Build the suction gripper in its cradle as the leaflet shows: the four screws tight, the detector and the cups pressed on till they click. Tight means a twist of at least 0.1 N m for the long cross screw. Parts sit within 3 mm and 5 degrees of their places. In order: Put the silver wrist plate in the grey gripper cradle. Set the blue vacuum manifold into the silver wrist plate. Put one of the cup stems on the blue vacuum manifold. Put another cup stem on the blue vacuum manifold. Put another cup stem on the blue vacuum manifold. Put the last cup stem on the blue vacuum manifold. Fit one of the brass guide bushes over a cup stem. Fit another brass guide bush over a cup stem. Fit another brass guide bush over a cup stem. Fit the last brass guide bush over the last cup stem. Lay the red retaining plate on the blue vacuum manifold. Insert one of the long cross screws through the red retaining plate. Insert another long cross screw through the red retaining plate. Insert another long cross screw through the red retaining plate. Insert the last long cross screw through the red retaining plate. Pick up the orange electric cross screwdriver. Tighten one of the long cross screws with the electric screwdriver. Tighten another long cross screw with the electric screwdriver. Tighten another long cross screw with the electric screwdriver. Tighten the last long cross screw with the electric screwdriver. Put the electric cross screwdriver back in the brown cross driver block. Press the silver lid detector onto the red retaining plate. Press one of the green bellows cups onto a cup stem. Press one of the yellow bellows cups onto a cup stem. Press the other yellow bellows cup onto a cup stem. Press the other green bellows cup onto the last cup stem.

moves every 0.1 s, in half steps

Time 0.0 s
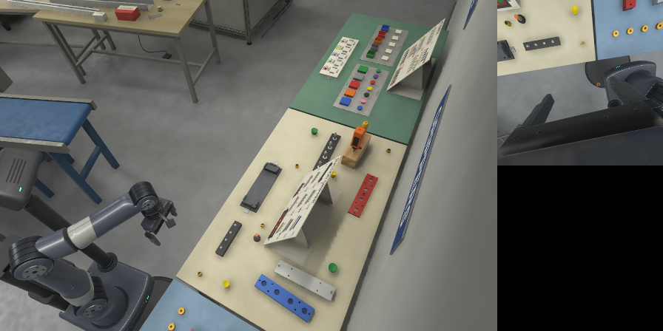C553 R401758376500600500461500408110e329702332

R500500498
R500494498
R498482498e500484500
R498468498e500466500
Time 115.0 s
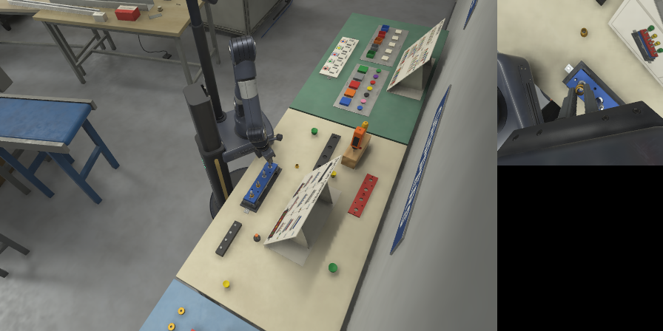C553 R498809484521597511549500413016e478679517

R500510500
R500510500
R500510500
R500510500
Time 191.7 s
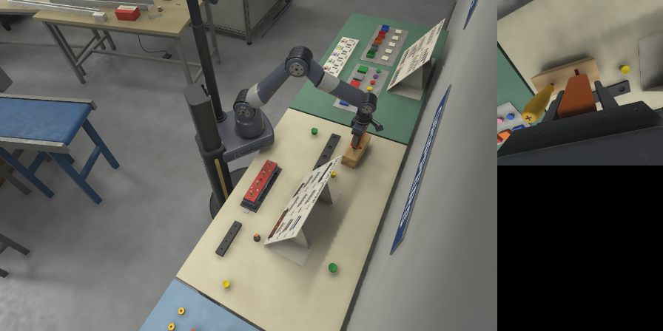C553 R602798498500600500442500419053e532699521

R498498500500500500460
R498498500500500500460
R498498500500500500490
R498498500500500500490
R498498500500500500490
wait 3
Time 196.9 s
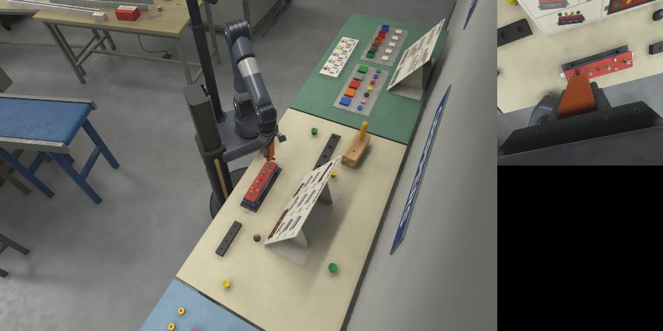C553 R497780476501600499449500414042e473676542

R500508500
R500508502
R500506502
R500506500
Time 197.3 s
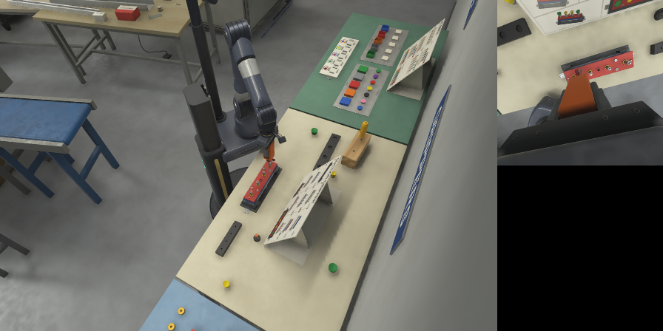C553 R497782476501600499449500414042e474676541

R500508500
R500508500500502500500
R502506502
hold
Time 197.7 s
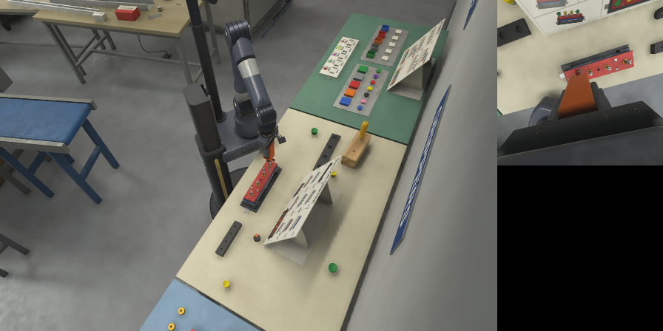C553 R497782476501600499449500414042e474676541

hold
R500506500
hold
hold
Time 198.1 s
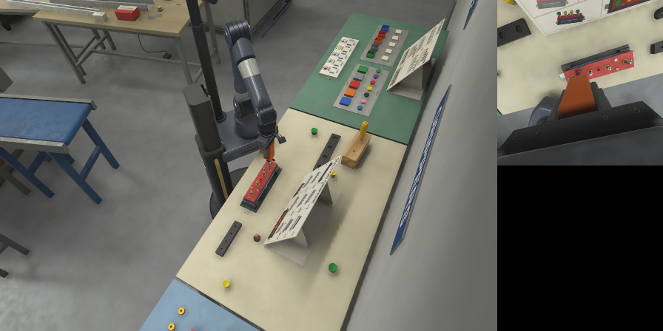C553 R497782476501600499449500414042e474676541

hold
hold
R500506500500502500500
hold
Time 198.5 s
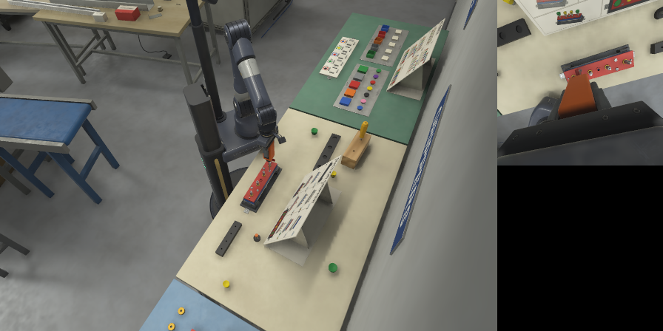C553 R497782476501600499448500414042e474676541

hold
R502506502
hold
hold
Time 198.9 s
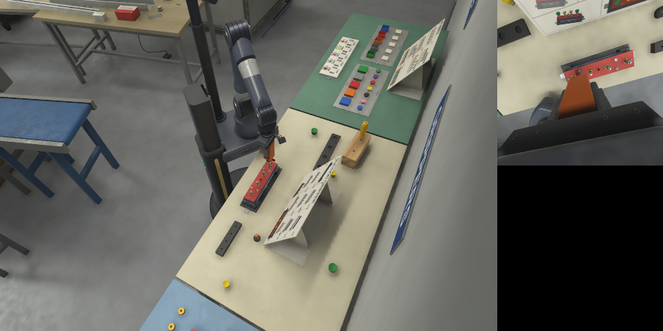C553 R497782476501600499448500415042e474676541

R500506500
hold
R500506500500502500500
hold
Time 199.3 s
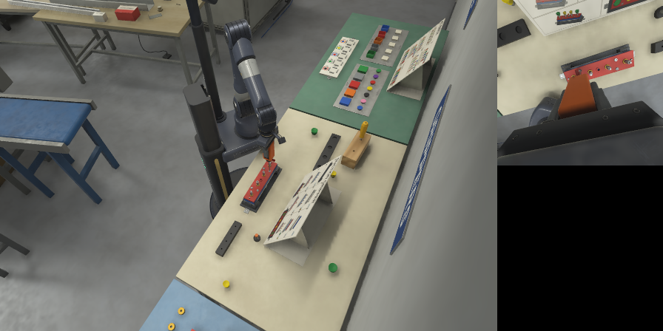C553 R497782476501600499447500415042e474676541

hold
hold
R502508500
hold
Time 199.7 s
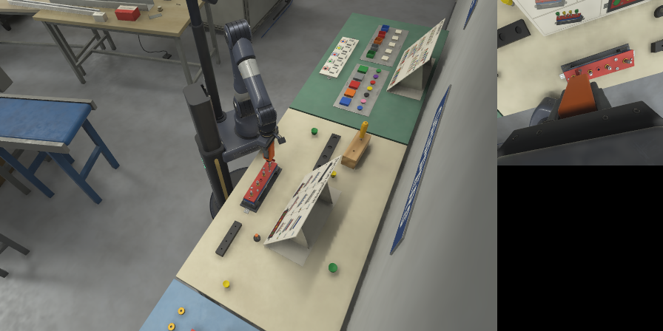C553 R497782476501600499447500415042e474676541

R500506500
hold
R500506502498502500500
hold
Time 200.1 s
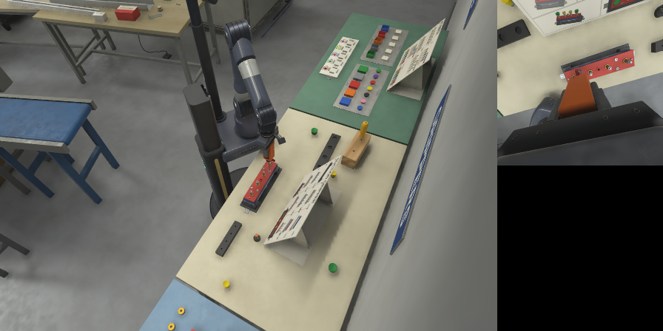C553 R497783476501600499447500415042e474676541

hold
hold
R502506500
hold
